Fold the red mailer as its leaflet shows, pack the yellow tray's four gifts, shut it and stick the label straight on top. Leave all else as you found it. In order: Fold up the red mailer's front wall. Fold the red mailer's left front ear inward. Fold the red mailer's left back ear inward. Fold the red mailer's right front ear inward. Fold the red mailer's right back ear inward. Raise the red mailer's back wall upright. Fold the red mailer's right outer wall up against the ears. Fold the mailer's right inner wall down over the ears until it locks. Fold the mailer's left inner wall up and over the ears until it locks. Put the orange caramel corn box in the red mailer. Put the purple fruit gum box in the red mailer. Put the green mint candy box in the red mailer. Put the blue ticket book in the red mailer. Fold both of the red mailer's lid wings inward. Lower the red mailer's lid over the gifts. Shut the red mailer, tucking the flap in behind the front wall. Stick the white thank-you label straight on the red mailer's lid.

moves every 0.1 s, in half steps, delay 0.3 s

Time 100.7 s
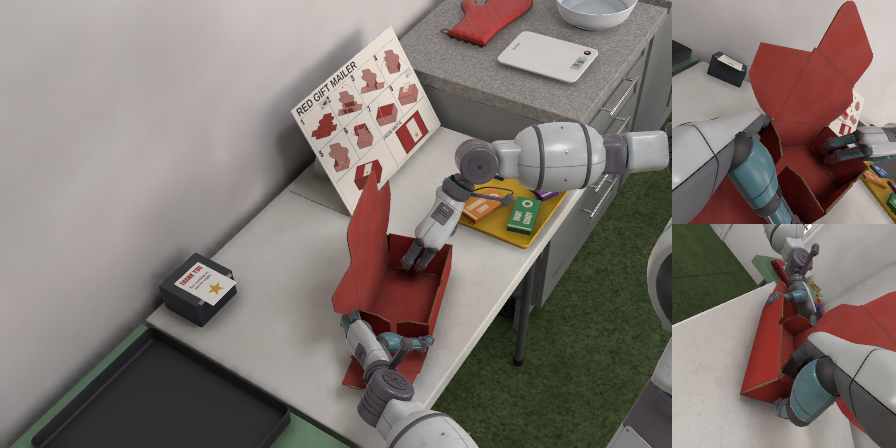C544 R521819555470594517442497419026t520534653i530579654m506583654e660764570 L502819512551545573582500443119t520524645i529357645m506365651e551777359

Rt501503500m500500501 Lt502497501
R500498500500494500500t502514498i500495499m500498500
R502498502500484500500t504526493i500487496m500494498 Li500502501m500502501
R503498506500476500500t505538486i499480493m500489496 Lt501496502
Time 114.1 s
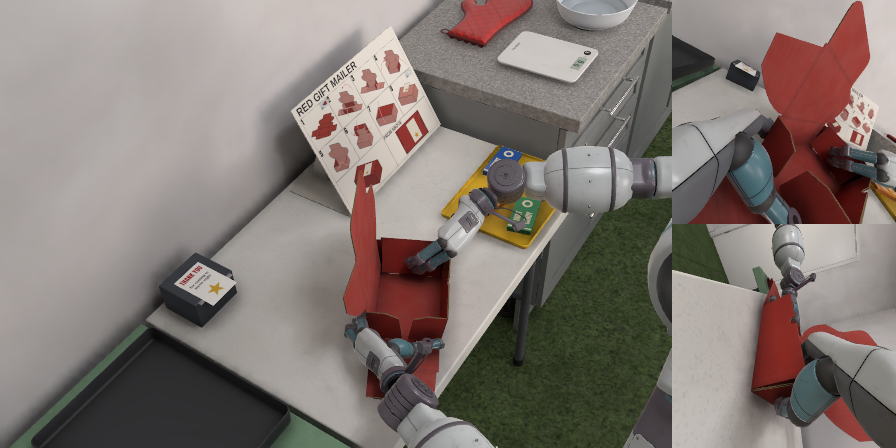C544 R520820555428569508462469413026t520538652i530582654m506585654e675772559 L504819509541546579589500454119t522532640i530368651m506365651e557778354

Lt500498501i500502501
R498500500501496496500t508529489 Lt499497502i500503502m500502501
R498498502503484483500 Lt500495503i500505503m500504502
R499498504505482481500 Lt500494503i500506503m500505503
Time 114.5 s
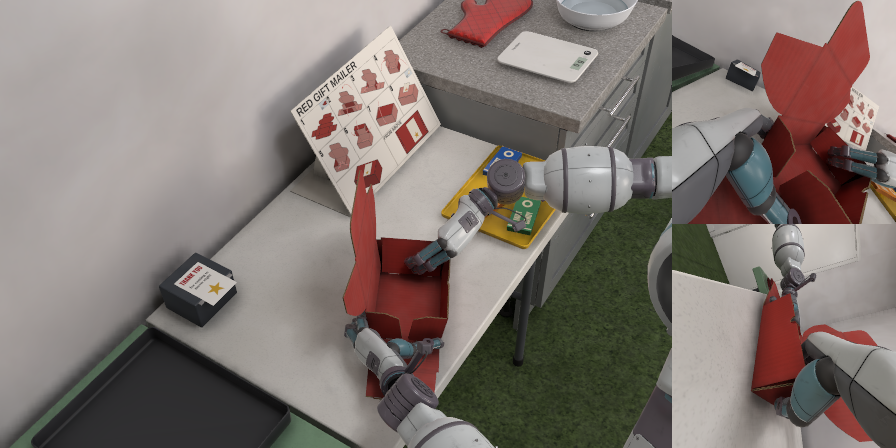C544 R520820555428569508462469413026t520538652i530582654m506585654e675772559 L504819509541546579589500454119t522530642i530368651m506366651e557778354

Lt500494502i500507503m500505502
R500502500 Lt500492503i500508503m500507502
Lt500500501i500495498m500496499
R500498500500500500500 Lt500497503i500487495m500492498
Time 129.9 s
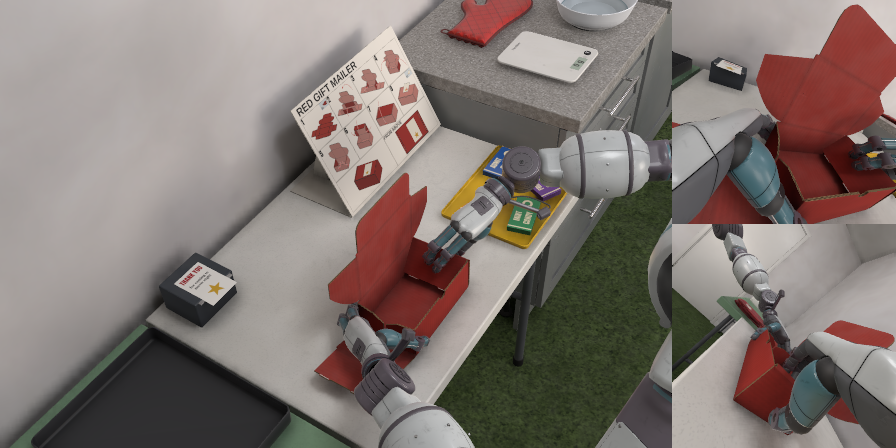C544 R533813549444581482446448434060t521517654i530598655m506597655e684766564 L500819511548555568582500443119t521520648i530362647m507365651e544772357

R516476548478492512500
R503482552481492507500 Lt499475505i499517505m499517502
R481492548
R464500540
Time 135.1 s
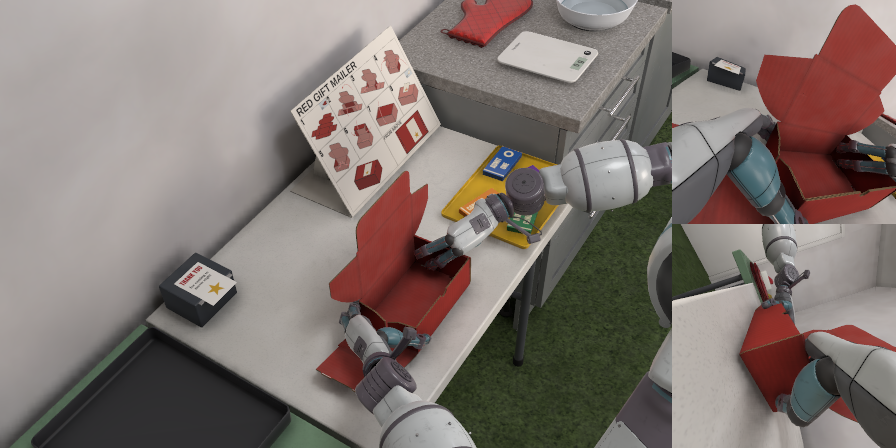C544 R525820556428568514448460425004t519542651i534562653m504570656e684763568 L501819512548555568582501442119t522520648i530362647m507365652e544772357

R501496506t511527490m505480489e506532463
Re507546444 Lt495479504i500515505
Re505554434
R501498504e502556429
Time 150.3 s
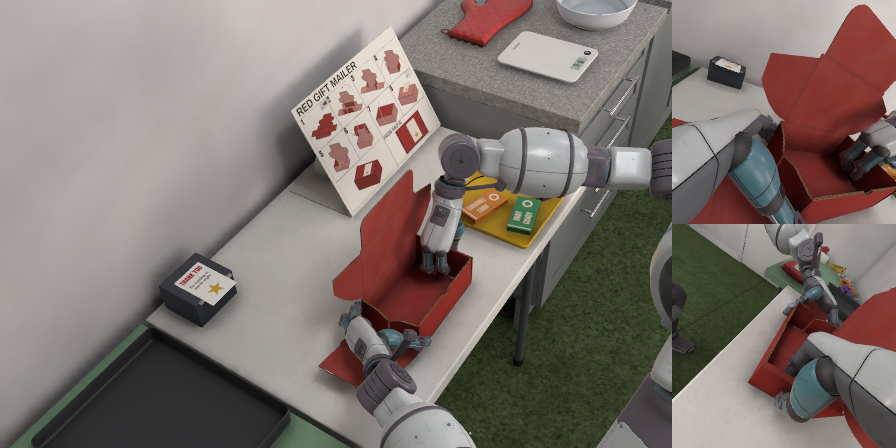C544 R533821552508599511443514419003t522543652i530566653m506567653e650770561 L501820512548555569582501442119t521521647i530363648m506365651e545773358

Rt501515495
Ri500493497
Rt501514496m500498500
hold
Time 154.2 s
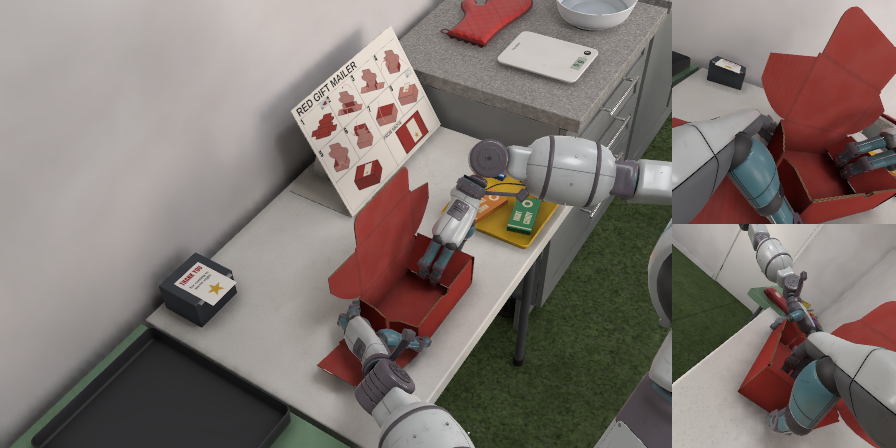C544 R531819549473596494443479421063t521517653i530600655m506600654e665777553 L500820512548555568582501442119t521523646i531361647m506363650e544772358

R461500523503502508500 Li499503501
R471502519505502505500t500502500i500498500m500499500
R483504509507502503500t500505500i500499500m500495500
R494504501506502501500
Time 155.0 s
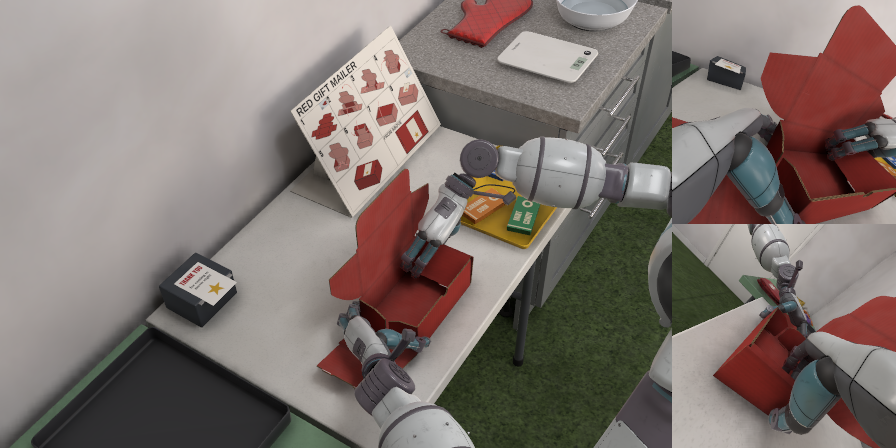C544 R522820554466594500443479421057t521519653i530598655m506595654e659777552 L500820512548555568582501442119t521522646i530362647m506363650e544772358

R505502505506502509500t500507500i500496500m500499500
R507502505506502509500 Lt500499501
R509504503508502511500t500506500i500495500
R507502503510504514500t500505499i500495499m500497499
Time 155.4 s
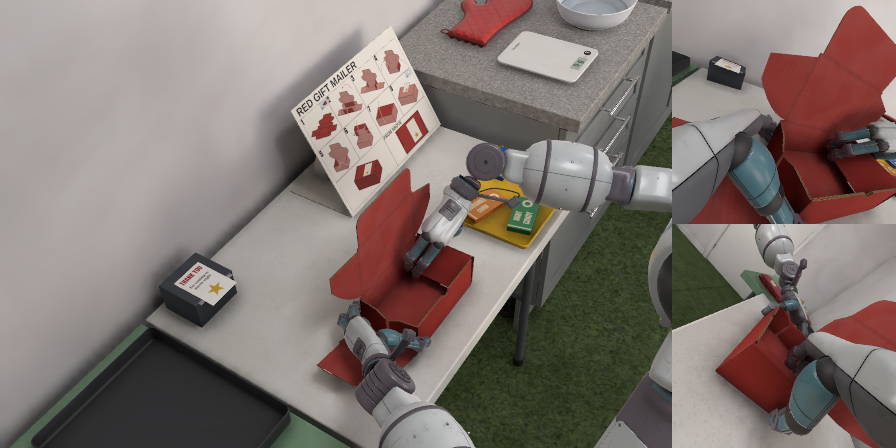C544 R522820555461592504443479421058t521518653i530598655m506593654e662778550 L500820512548555568582501442119t521522646i531362647m506363650e544772358

R507502503511504516500i500495499m500497499 Lt500499500i500502500
R509504505509506519500t500504500i500495500m500496500
R509502505505506519500t500504500i500496500
R511502504504506522500t500504500i500495500m500497500 Li500501501
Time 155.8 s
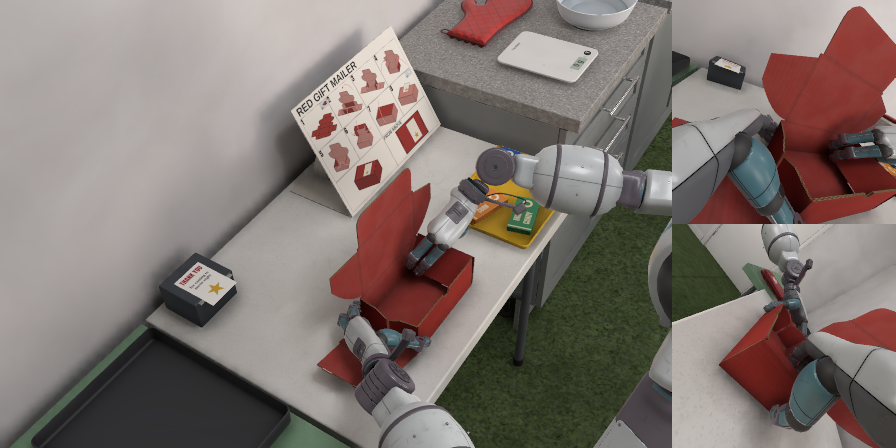C544 R523820555454588510443479421046t522526653i530594654m506590654e667779548 L500820512548555568582501442119t521523646i531362647m506363650e544772358

R509502507504504522500t500506499i500494499m500496499
R509504505504504522500t500506499i500493499m500495499
R505502503503504516500t500507499i500493499m500496500
Rt500506499i500494499m500496500
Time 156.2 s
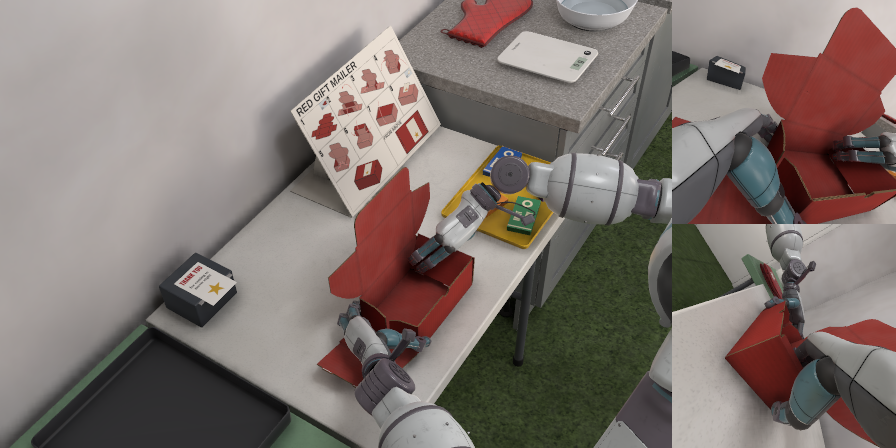C544 R524820557443580515443474422038t522530653i530590654m506587654e674782544 L500820512548555568582501442119t521523646i531362647m506363650e544772358

Rt501507499i500494500m500495500
Rt501507498i499494499m500495499 Lt499499500
R500500500t501509498i499494499m500495499 L500500500
Rt501510498i500495499m500495499 Lt499499500
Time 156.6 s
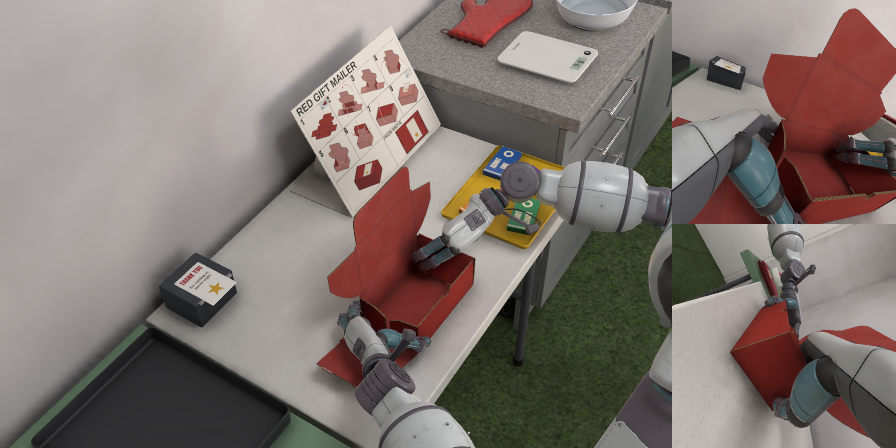C544 R525820557436575518444471423024t522537652i530582653m506581654e678783539 L500820512548555568582501442119t521523646i531361647m506363650e544772358

R500500500501500504500i500496499m500495499 L500500502t499499501
R500500500500502510500t501510498i500495499m500495499 L501500504i500502501
R502502502498504512500t501510498i500495499m500494499 L503502506t499498501
R505502503496504515500t501512497i500495499
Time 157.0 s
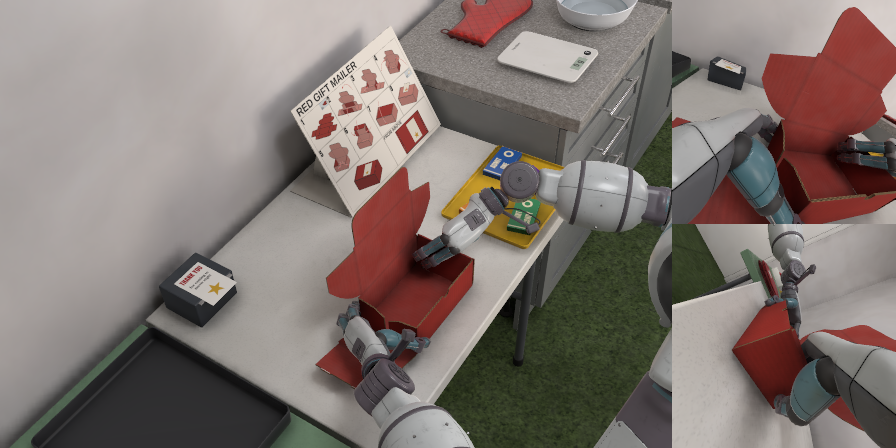C544 R525820558436574518444471422015t522542651i530576653m506577653e678783539 L500820512548555568582501442119t520523646i530361647m506363650e544772358

R505502503496502513500t502513496i500495499m500494498 Li500503501
R504502501493502509500t502513496i500495499m500493498
R500500502495502507500t502514496i500495499m501492497
R500500500t502515496i500494499m501491497 Lt499498500i500503501
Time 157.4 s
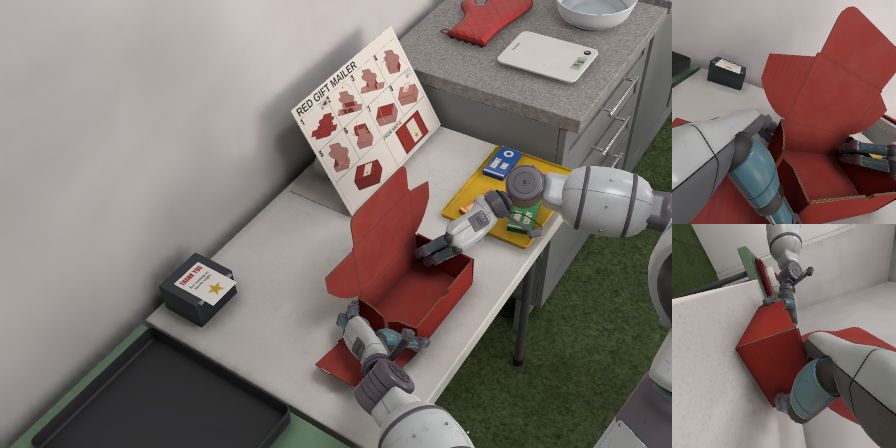C544 R526820558430569518446464424008t521545651i530571651m506575654e681785535 L500820512548555569582501442119t519523646i530361647m506363650e544772358

R500500500498500502500t503517495i500494498m501490496
R500498498t503518494i500492498m500489496
Rt503519493i500491497m500488495
Rt503520493m500487495 L500500500i500504502m500501500
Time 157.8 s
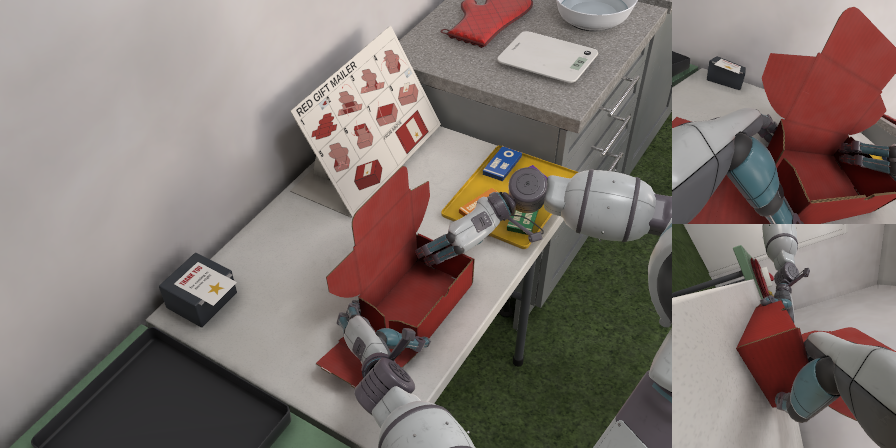C544 R526820559428568517446462425007t521545652i530569652m506575655e681786534 L500820512548555569582501442119t519522646i530361647m506363650e544772358

Rt503522492i499491496
hold
Rt504524491i499490496m501487494
hold
Rt504525490i500489496
hold
R500498500t505527489i500488495m500486493 Li500505502
hold
Rt505528488i500487494m500485492 Lm500502500
hold
Rt505530487i499486494m501484492
R500500500500500500500t505528489i499487495m501485493
R497504496508504499500t505524491i500490496m501486494
R497510494518506497500t505522492i500491496m501487494 Lt499498501
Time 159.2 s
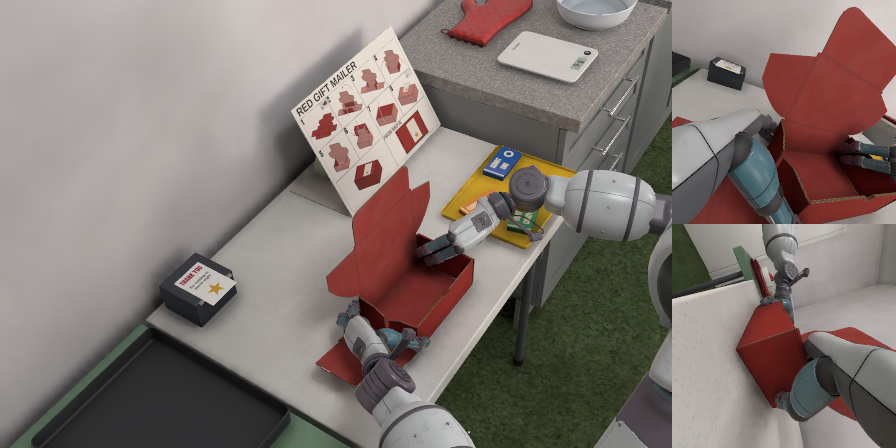C544 R526820559428568517446462425005t521545652i530568652m505574655e681785534 L500820512547555569582501443119t519522646i531361647m506363650e544773358

R497514492522506496500t504520493i500492497 Li500505502
R499518492522504496500t504518493i499493497m500488494
R499522494518504497500t503517494m500489495 Li501505502m501501501
R499526494514502498500i500494498 Li502505502
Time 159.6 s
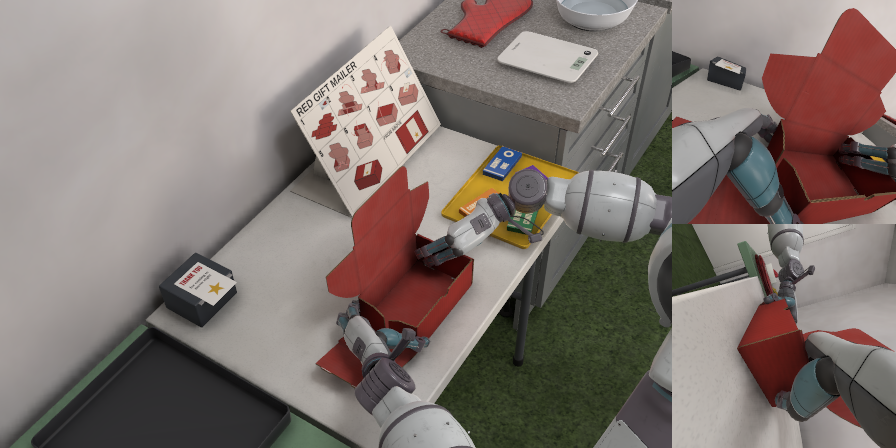C544 R526821559430568523444467424005t521545652i530568652m506574655e682785534 L500820512548555569582501443119t519523646i530361647m506363650e544773358

R499530494t503516494m501492496
R499534494
R499536494 Li502504501
R499538494505500503500t504515495m500492497
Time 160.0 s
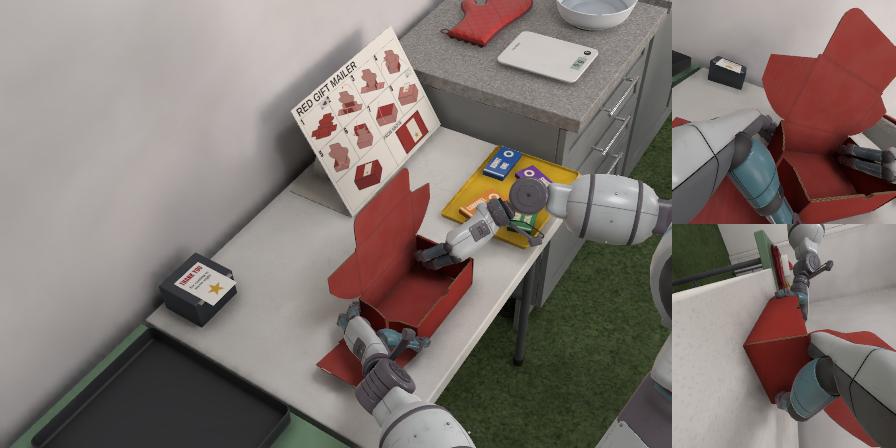C544 R525821558432566532441478422005t521546651i529569652m505573655e682785533 L500820512548555569582500443119t519522646i530362647m507363650e544772358

R497538494 Lt499499500
hold
Li501503501m500502500
Lt499500500
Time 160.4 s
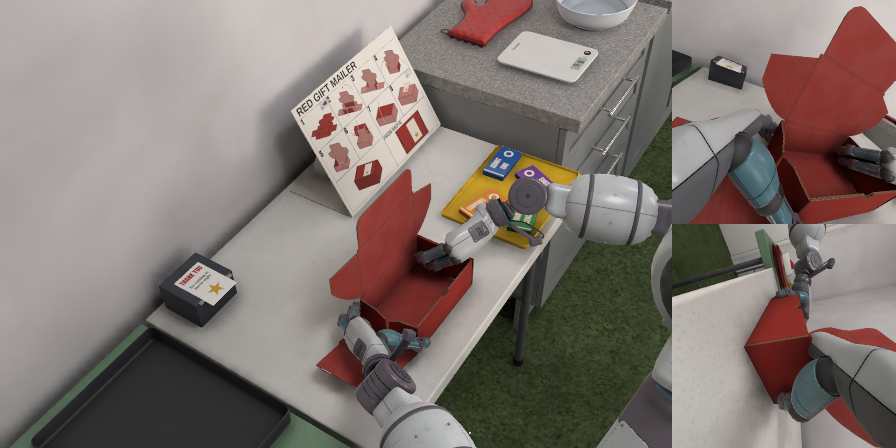C544 R526822558435569532440479423004t517547651i530569653m506573654e681785534 L501820512548555569582500443119t519522646i530363647m507363650e544772358

Li501502501
Lm499502501
hold
R497536496t507511497i500496498m501493497
R497538496510500511500t506509498i500497499 Lt499500500
R497540496512500512500t506508499i500498500m501494498
R497542496512500514500t506507499i500499500 Lm500502500
R499544496512500514500t506506499m500495498
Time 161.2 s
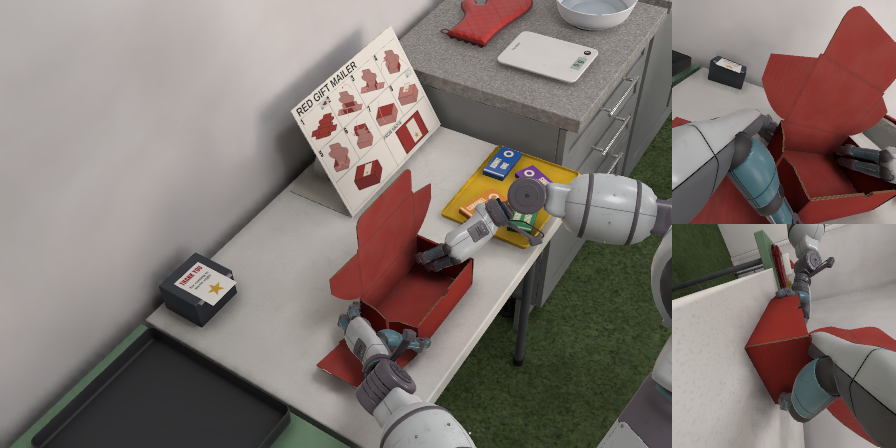C544 R526823558435569531440479423004t516547651i530569652m505573655e681785534 L501820512548555569582500443119t519522646i531362647m506363651e544773358

Li501502502
Rt504505498i500499499
hold
Rt503506499i500497499m500493498 Lm500502500
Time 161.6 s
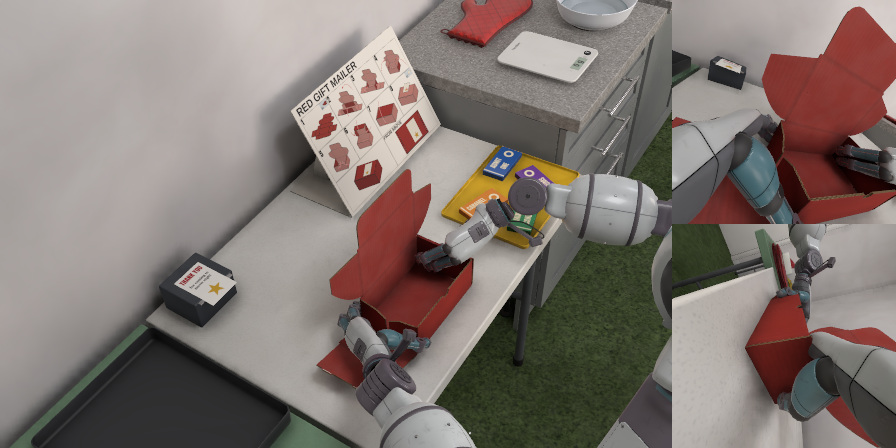C544 R526822558435568533440480422005t518546651i530570653m506574655e681785534 L501820512548555569582500443119t519522646i531362647m506363650e544772358

hold
Li501503500
R499540492t502504499i500497499m500495498 Lt499500499
R497530492492504515500t500501499i500499499m500498499 Li500503500
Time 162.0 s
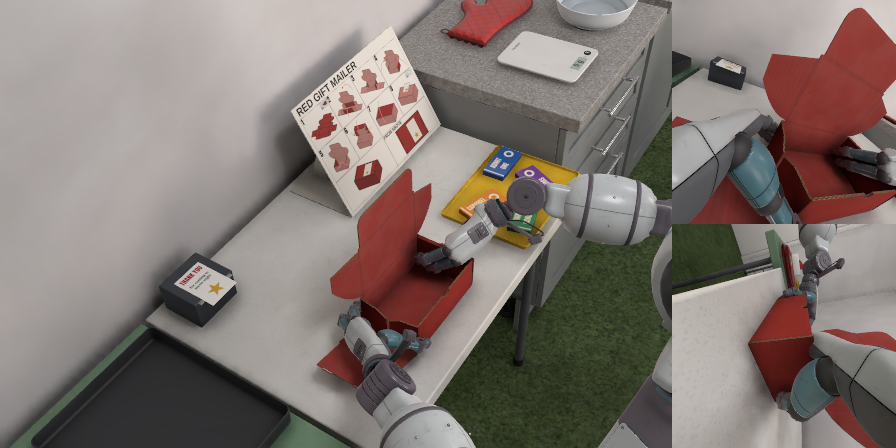C544 R526823559435568535441486420006t520547651i530572653m506574655e681786534 L501820512548555569582501443119t519522646i531361648m506363650e544772358

R497518492490504514500t500499500i500501500m500500499 Li500502501
R495502493494502511500m500501500 Lt499500500
R493488495503498506500t501500500i500502500 Li500501501
R491480495505494491500t501500499i500502500m500501500 Lt500499501m500501501
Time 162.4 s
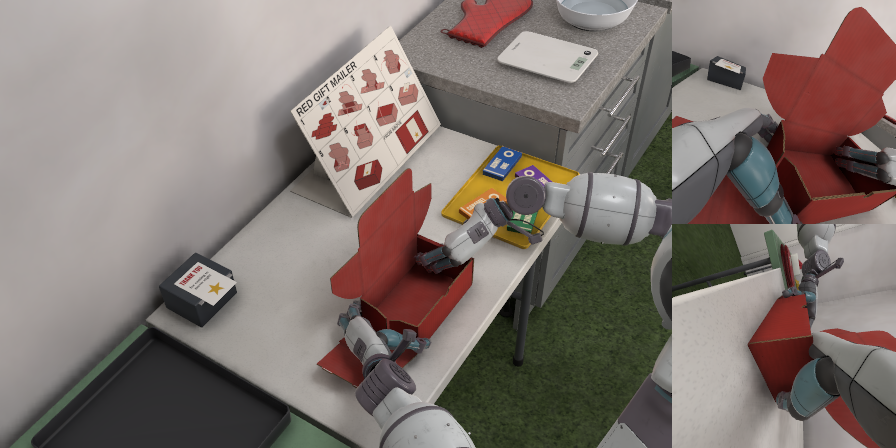C544 R526823558437570533440483421007t519546652i530572653m505574655e681786534 L501820512548555568582501442119t518523645i531363647m506363650e544773358

R490480491496494476500t500499499i500503500m500503500
R494486491493494467500t501495500i500508501m500508500
R501492492490494463500t502492500i500509501m500509499e447484537 Li500501501
R511496494486492462500t502493500m500506499e452482538 Lt501498501i500501500m501500500
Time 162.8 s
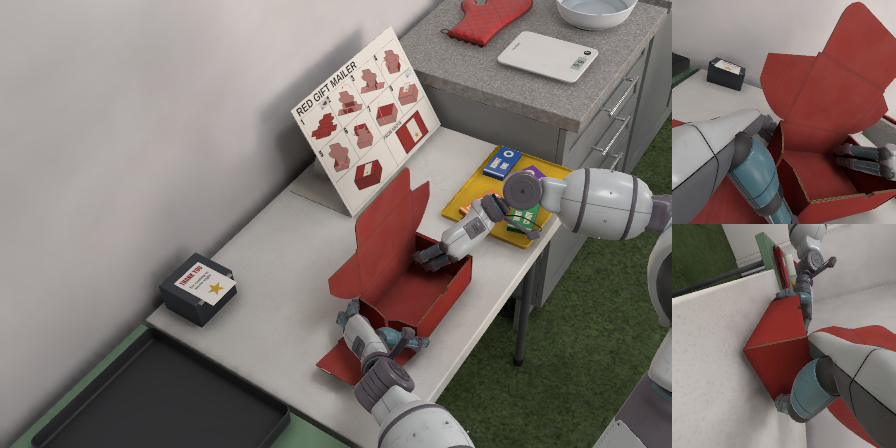C544 R525820558439573531440484422013t520541652i530574653m505575655e680785536 L500819512548555569582501442119t517523645i531362647m506364650e544773358

R519496495484492462500t502494500e456480540
R524498496484492462500t501498500e458480539
R523500494481494461500t500501500 Lm499500500
R523500492481494461500
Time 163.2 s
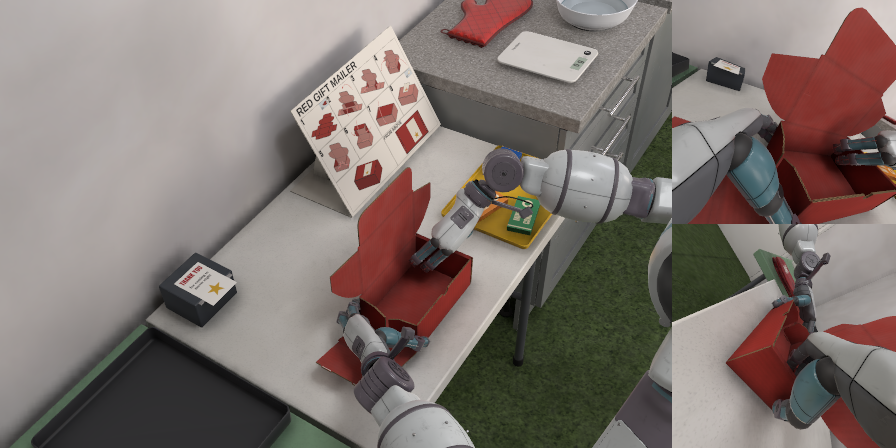C544 R526818556458588522441492420031t521532653i530583654m505584654e670782544 L500819513548555568582501442119t517523646i531362647m507364651e544772358

R523500492481492461500
R523500492484492462500 Li500501501
R519500495484494464500
R513500496488496476500 Li500501501
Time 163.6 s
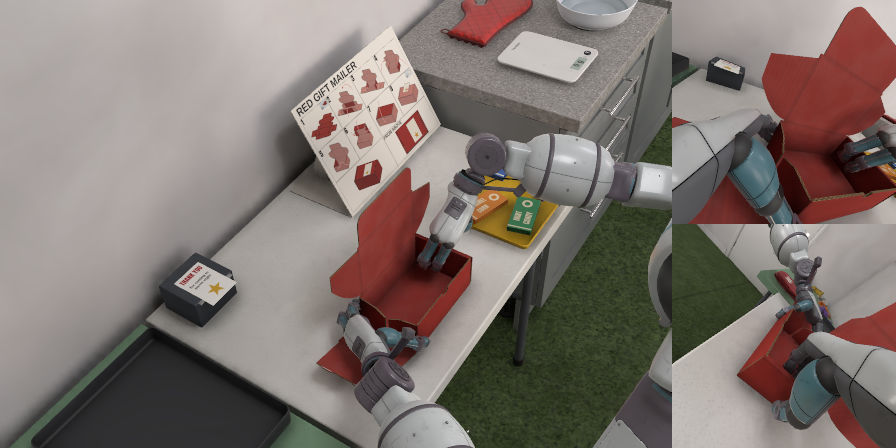C544 R531818554480598510444497418032t522532653i530583654m505584654e662778551 L500820513548555568582501442119t518522646i531362647m506363650e544772358

hold
R504504499499500496500 Lm501500500
L502502500
hold
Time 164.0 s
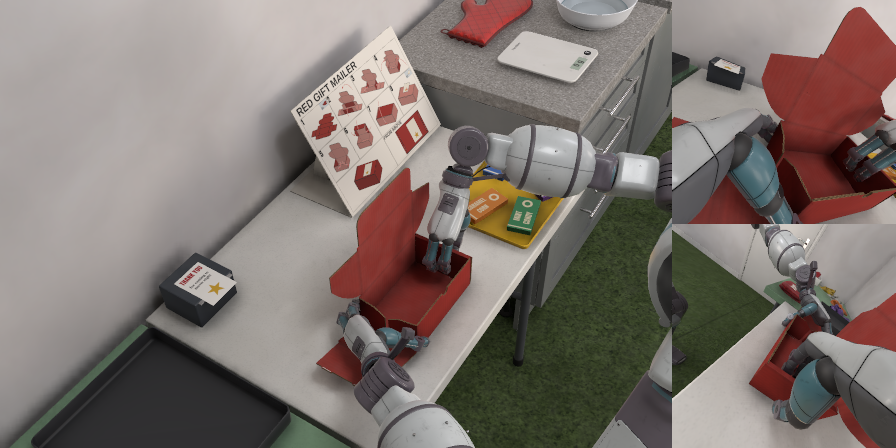C544 R535818553499600500447500415031t522532653i530583654m505584654e653774556 L500820512548555568582501442119t518522646i531361647m506363651e544772358

R500504500t500499500i500501500m500499500
R496512503t500503500i500497500m500496500 Lt502502497i500498498m500496497
R494520503500498500500m500495500 Lt501507494i499491493m499491492
R494520503m500495500 Lt499512491i499485488m499486489
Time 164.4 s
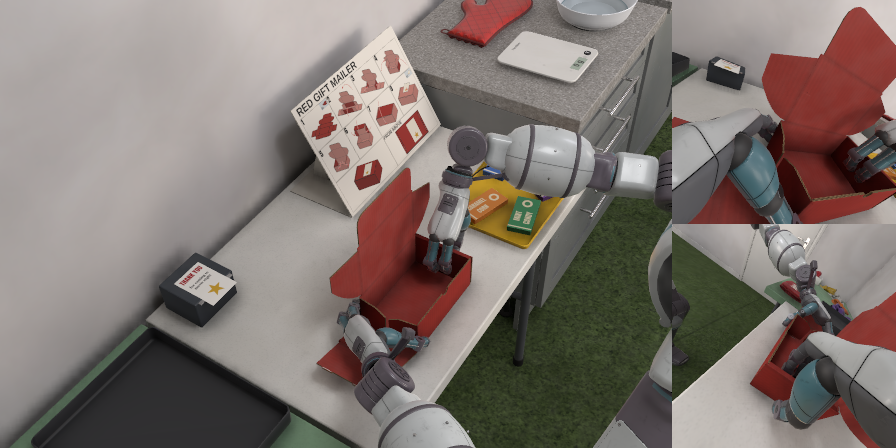C544 R535818553500600500446500416032t522532653i530583654m505584654e653774556 L500820512548555568582501442119t518522646i531361647m507363650e544772358

R498514500t500503500i500497500m500495500 Lt501510495i500489492m499490493
Ri500497500m500495500 Lt504509497i500496497
Ri500497500m500495500 L500502498t505506498i500501502
Rt500503500i500497500m500495500 L491496485
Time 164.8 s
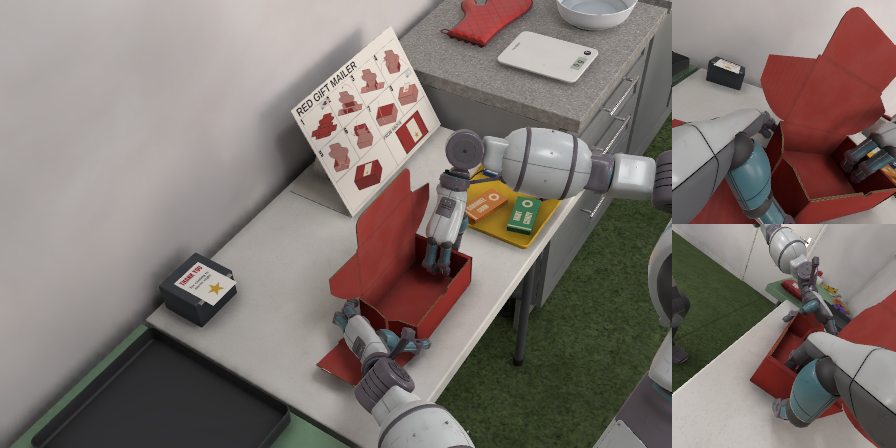C544 R534821553500600500447500415023t522535653i530580654m505578654e651774555 L500820513548555568582501442119t516530641i530348637m506350640e544772358

Ri500497500m500495500 L479490469500502502500
Rt500503501i500497501m500495500 L463482447
Rt499503501i500497501m501501500 L452478433503502504500
R500504500t499504500i500495500 L445472422503502504500
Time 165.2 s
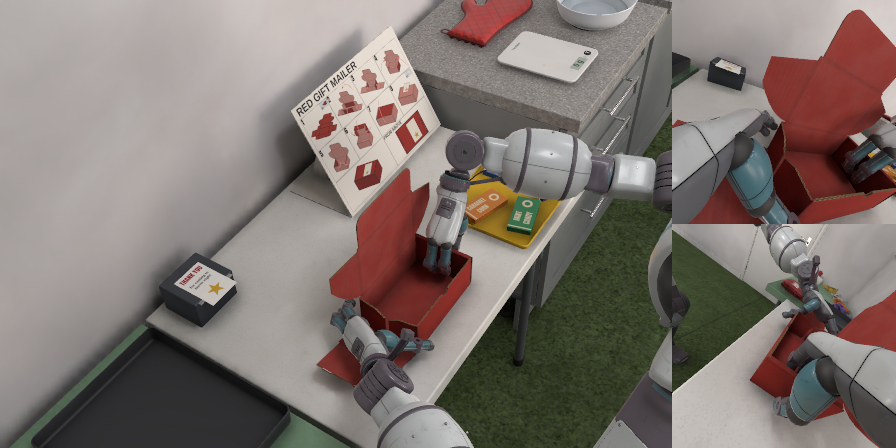C544 R534821553500600500447500415015t522538653i530576654m505572655e652774555 L498819510548555568581501442119t521536639i530349639m506349640e543771356

R500508500t500506500i500493500 L444468418503504504500
Rt500501500i500494500 L446468418
Rt500503499i499497499m500499500 L450472415502504502500
Rt502517494i499489495m500494498 L459488409503506506500
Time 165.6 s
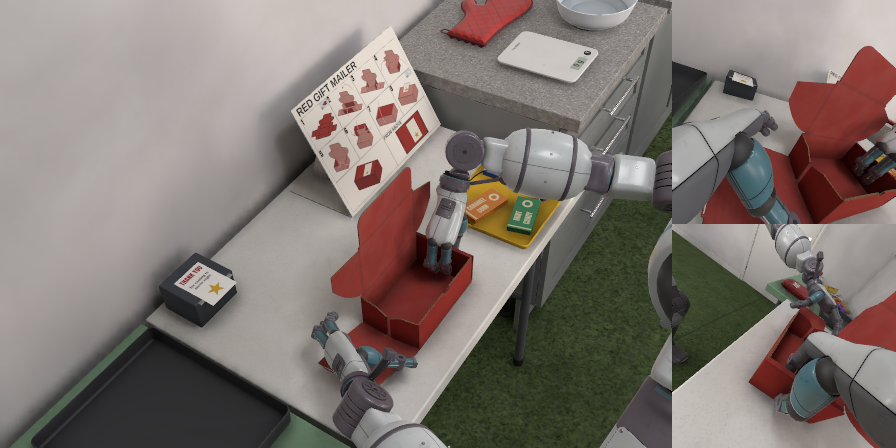C544 R534821553500600500447500415009t521542653i530571655m506573655e651774555 L488813495547556568580504441119t521536639i530349639m506349640e541764347

Rt504531487i499482491m500490495 L472502405506510511500
R500502500t505535484i499477489m500489494 L485516407506510511500
Rt504533485m500491495 L490518416506510511500
Ri500476489m501491496 L493516430506508509500
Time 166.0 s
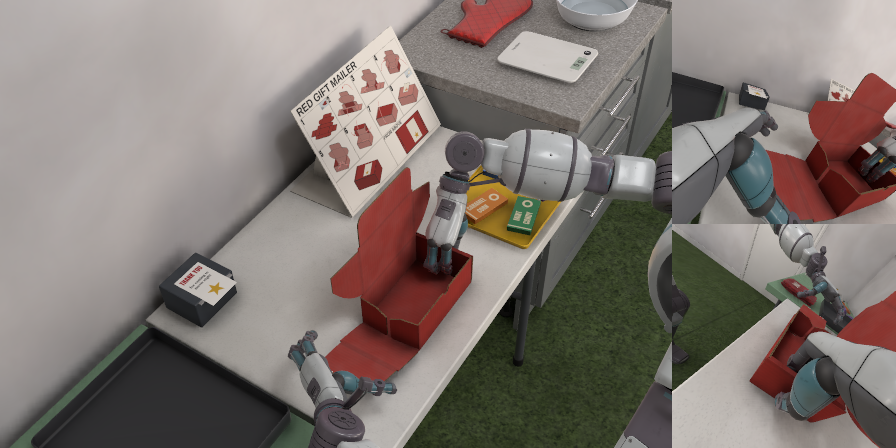C544 R534822553500600500447500415005t521544653i530569655m506570654e652774555 L480810480548556567578508438119t521536639i530349639m506349640e542761340

Rt505533486 L495514446503506506500
L498510466502504502500
hold
L502502498500502500500
